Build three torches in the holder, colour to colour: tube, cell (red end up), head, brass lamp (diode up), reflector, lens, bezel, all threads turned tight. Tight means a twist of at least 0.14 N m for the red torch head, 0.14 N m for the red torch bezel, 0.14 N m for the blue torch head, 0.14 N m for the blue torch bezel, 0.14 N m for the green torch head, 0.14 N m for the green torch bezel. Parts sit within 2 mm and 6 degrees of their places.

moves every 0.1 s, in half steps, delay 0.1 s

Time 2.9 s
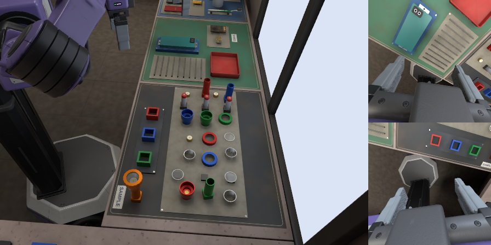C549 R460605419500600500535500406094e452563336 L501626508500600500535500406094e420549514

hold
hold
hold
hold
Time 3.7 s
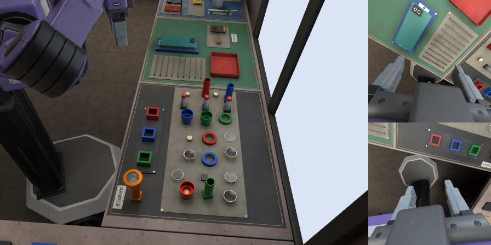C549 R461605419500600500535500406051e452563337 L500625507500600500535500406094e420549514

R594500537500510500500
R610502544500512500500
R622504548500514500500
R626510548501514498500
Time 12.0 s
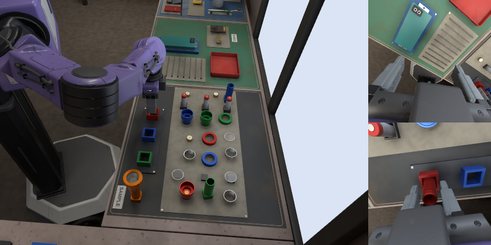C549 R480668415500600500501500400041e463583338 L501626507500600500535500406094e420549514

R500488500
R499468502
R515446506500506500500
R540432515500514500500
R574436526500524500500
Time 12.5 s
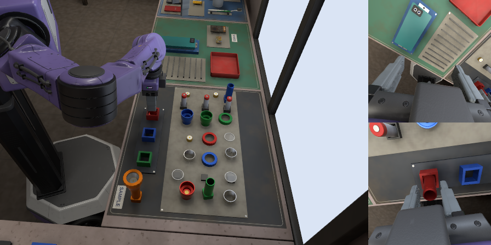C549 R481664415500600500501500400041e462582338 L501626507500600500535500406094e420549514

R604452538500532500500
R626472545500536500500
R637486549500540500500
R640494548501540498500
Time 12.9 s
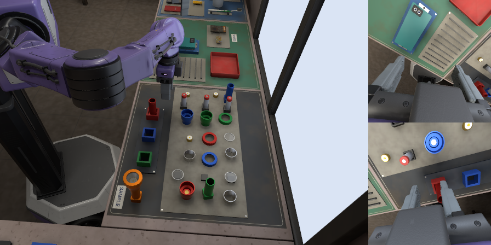C549 R495655420500600500485500401041e467577345 L501625507500600500535500406094e420549514

R642498549501540498500
R642500549501540498500
R642500549501540498500
R640500548501540498500
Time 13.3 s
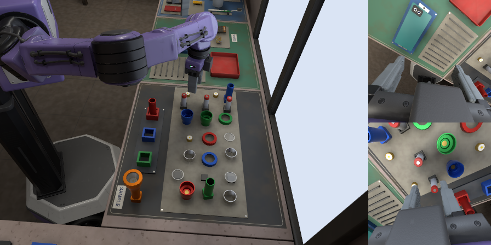C549 R518654428499600500463499407041e475577360 L501625507500600500535500406094e420549514

R638502547501538498500
R622504543501534498500
R596510533499528497500
R563510523500520496500
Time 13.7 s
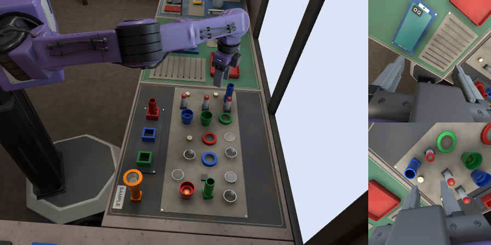C549 R541654436498600500443499418041e481582381 L501626507500600500535500406094e420549514

R535508512
hold
hold
hold
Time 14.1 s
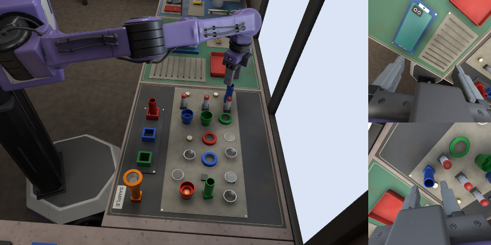C549 R549655439500600500436500423041e482586391 L501626507500600500535500406094e420549514

hold
R500516500
R500534500
R500552500
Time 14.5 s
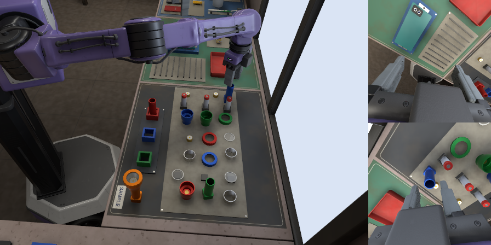C549 R549656439500600500436500423041e482587390 L501626507500600500535500406094e420549514

R500560500
R500556500
R500548500
R500530500500500500500
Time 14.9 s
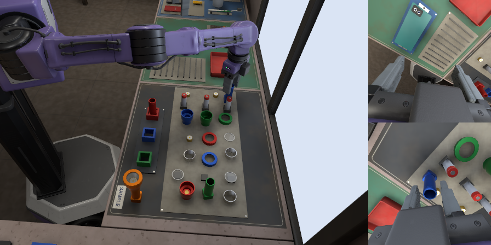C549 R549666439500600500437500423041e482591391 L501626507500600500535500406094e420549514

hold
hold
hold
hold
R498500499500500500478
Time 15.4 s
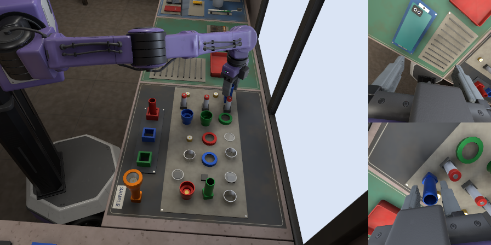C549 R549669439500600500437500423041e482594392 L501626507500600500535500406094e420549514

hold
hold
R500498500
R500488500
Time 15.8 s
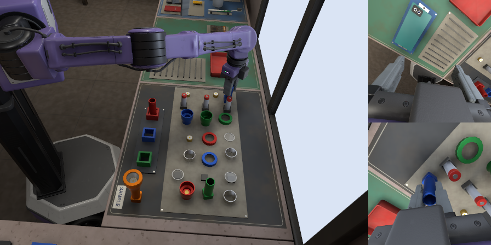C549 R549669439500600500437500423024e482593392 L501626507500600500535500406094e420549514

R500470500500500500492
R490444493
R476418482500502500500
R450408466
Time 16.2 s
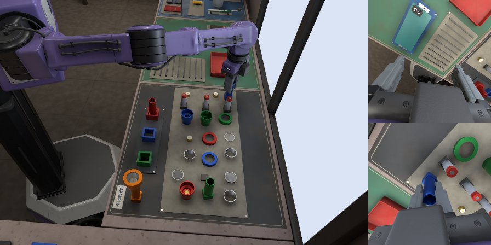C549 R548663439500600500436500423024e482591391 L501626507500600500535500406094e420549514

R425416450499504502500
R403434436
R391452428499504502500
R385468422
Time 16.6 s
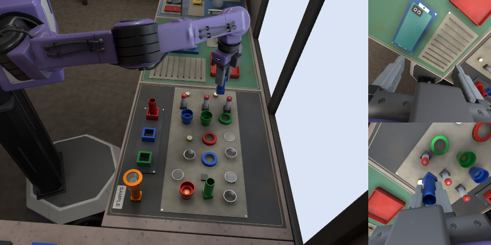C549 R537650431501600500435500424024e479579375 L501626507500600500535500406094e420549514

R382480420501504503500e448490369
R381488422
R381494422
R381500422499502502500
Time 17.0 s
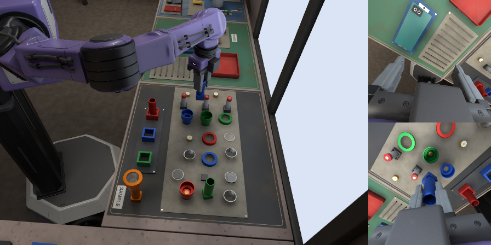C549 R518647418501600500434501425024e471576353 L501626507500600500535500406094e420549514

R382504420499504502500
R380510419
R382516420499504502500
R383526426
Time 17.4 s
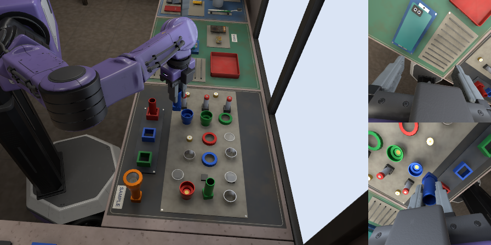C549 R499647404501600501432501426024e458580334 L501626507500600500535500406094e420549514

R391538432499502502500
R410546444499502502500
R439552462
R464544478
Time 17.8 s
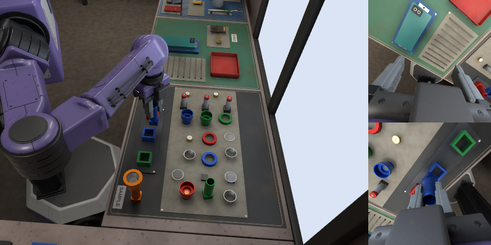C549 R482653394501600501431501427024e442596321 L501625507500600500535500406094e420549514

hold
R493512496499502502500
hold
hold
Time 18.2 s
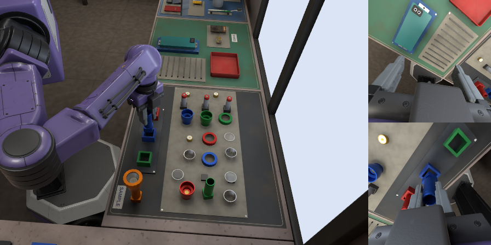C549 R479658392500600500431500428024e437602319 L501626507500600500535500406094e420549514

hold
R501508498
R504518497
R503528499
R501532498
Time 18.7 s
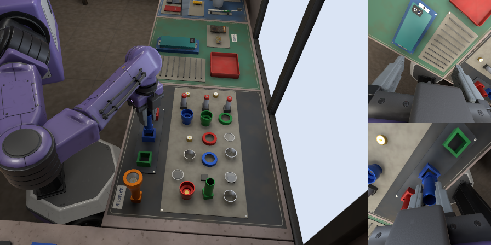C549 R479659392499600500431500428024e437602319 L501626507500600500535500406094e420549514

R500536500
R498534499
R500530500
R500522500
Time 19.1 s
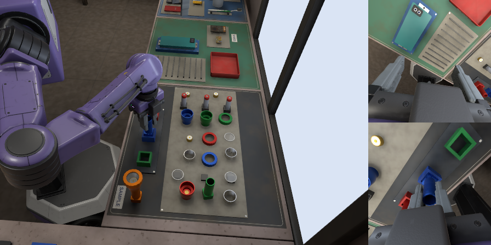C549 R479665392500600500431500428024e438602319 L501625507500600500535500406094e420549514

hold
hold
hold
hold
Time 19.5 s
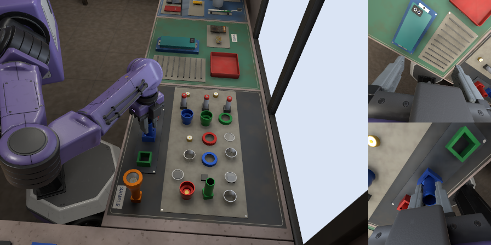C549 R479668392500600500431500428024e438602319 L501625507500600500535500406094e420549514

R500500500500500500517
hold
hold
hold
R500490500
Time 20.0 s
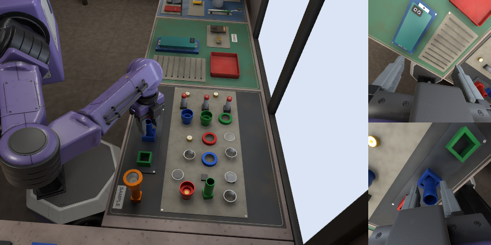C549 R479668391500600500431500428041e438602319 L501626507500600500535500406094e420549514

R500470500
R507448490
R522432476
R544436451
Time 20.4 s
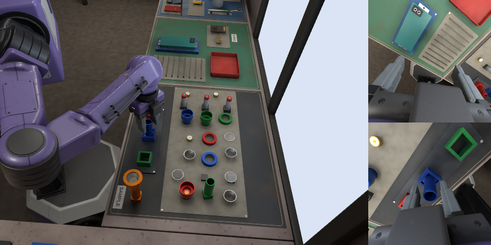C549 R479664391500600500431500428041e437602319 L501626507500600500535500406094e420549514

R567452427
R585472410
R594484398498500499500
R595492395
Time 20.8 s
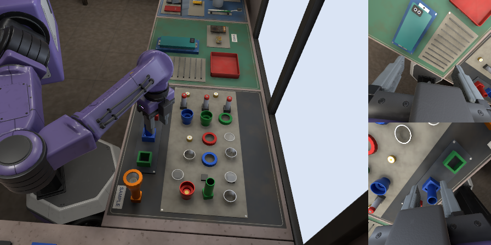C549 R489655381500600501431500428041e434605318 L501626507500600500535500406094e420549514

R595496395
R595498395
R597500396
R596500397
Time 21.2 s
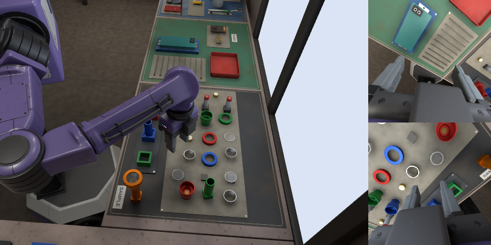C549 R504654364500600501431500428041e434604318 L501625507500600500535500406094e420549514

R594502398
R582504410
R564508428
R544510453
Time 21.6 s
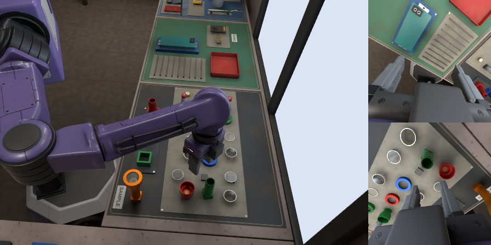C549 R519654348499600501431500428041e440598320 L501626507500600500535500406094e420549514

R523508474
hold
hold
hold
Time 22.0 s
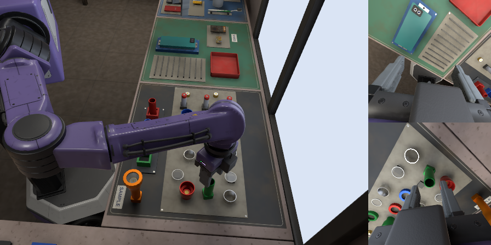C549 R524655342500600500431500428041e443596321 L501626507500600500535500406094e420549514

R503516499
R503534499
R503552499
R500560500
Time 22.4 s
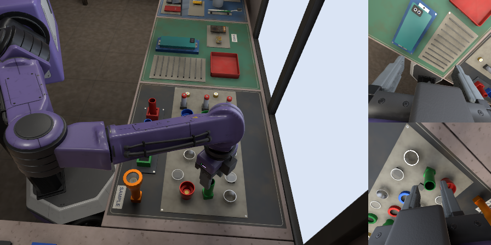C549 R525659341500600500431500428041e444596321 L501626507500600500535500406094e420549514

R500556500
R498546499
R500528500
hold
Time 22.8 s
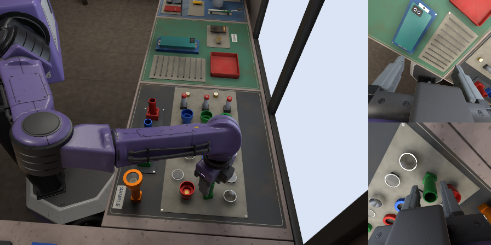C549 R525667341500600500431500428041e445595322 L501626507500600500535500406094e420549514

hold
hold
hold
R500500500501500498478
hold
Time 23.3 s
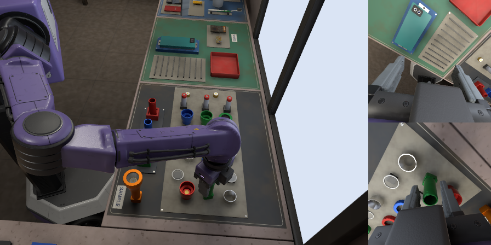C549 R525668341500600500431500428041e445595322 L501626507500600500535500406094e420549514

hold
hold
R500488500500502500492
R499470502
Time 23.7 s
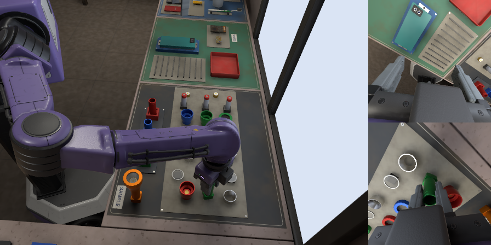C549 R525668341501600500431501428024e445596322 L501625507500600500535500406094e420549514

R489444508500504500500
R470422518500508500500
R442422532499512502500
R413446548499514502500
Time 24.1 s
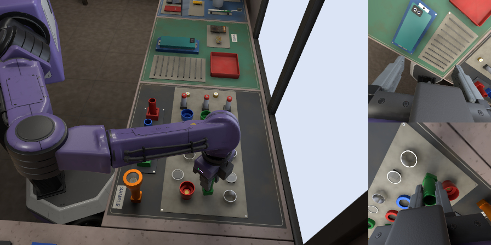C549 R524661342501600500429501430024e442597321 L501626507500600500535500406094e420549514

R390472561499516502500
R379490569500516500500
R376496569502516501500
R373500570501516503500
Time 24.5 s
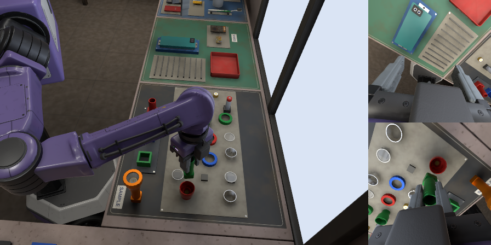C549 R508655351501600500423501436024e431607317 L501626507500600500535500406094e420549514

R374502569501516503500
R377502568499514502500
R395508559501512503500
R422520544501510503500
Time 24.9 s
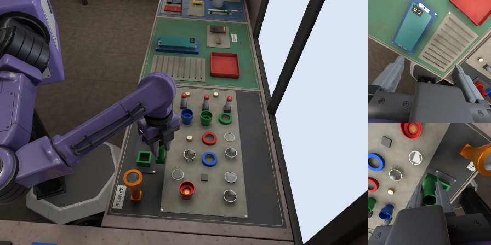C549 R488655362501600500418501443024e419615316 L501626507500600500535500406094e420549514

R454524527502508501500
R477520513
hold
hold
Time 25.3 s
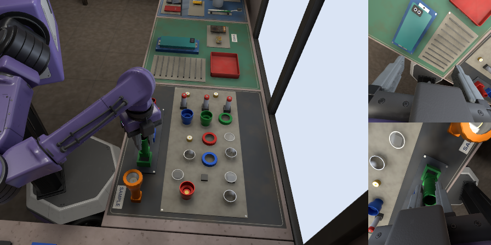C549 R478658368501600500415501447024e413618316 L501626507500600500535500406094e420549514

hold
hold
R499508497
R499516497500498500500
R499518497
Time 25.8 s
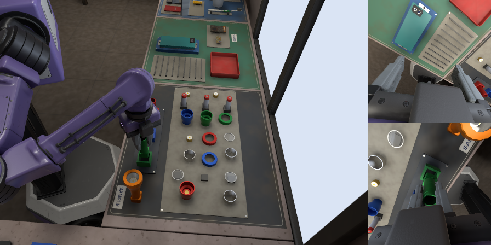C549 R478658368501600500415501447024e413618316 L501626507500600500535500406094e420549514

R498516499
R500516500
R500522500
R500528500
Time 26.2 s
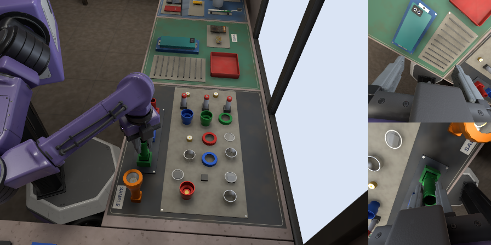C549 R478661368501600500416501446024e412619317 L501625507500600500535500406094e420549514

R500530500
R500526500
R500520500
hold
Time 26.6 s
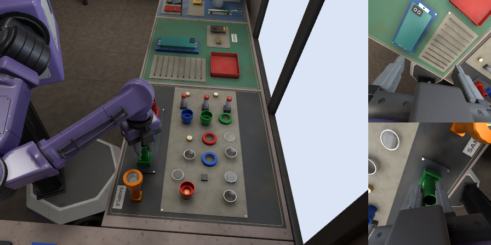C549 R478666368501600500416501446024e411620317 L501626507500600500535500406094e420549514

hold
hold
hold
R500500500500500500510
hold
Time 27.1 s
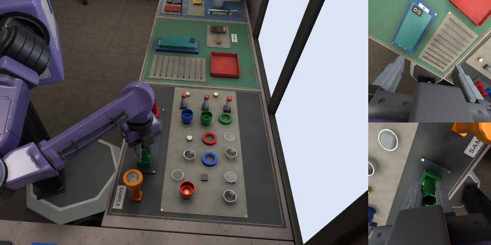C549 R478668368501600500416501446024e411620317 L501626507500600500535500406094e420549514

hold
hold
R499488502
R499470502
